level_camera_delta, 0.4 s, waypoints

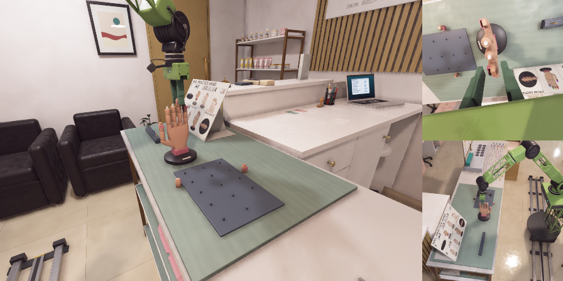R -123 133 699, 0 100 0, -59 0 81, 33. Base. Camera 362, -1 37 93, 100 3 0

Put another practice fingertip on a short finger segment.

R540460490500500500500 B500500500
